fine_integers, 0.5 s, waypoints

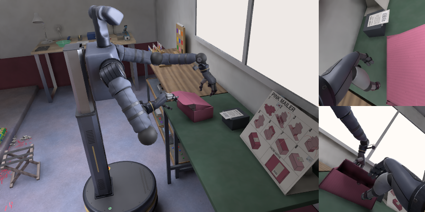R 415 -45 898, 90 12 -43, 43 5 90, 49, tips 15 -6 124, 21 59 126, 4 57 126, -12 59 122, -27 90 109. L 658 21 892, -18 17 -97, -64 73 25, 61, tips 15 -9 124, 23 -85 125, 6 -85 125, -10 -40 66, -22 -39 60. Base. Camera 55 -1359 1601, 18 86 -47, 97 -23 -6
41455,-4510,89812,14439,16446,10419,4894,1481,-563,12444,2086,5913,12578,427,5749,12570,-1205,5928,12168,-2745,9032,10883,65817,2146,89233,10725,-28127,-3385,6076,1475,-901,12448,2322,-8479,12528,637,-8476,12495,-1005,-4018,6580,-2159,-3929,5969,0,0,0

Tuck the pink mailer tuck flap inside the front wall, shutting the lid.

41461,-4507,89823,14436,16445,10420,3684,1479,-203,12496,2087,5188,12535,426,5147,12571,-1203,5104,12173,-2730,9051,10890,65944,1672,89214,6192,-29475,-3712,6088,1444,-838,12470,2325,-8511,12527,634,-8480,12491,-1011,-4098,6565,-2169,-3955,5907,-4,-1,-3
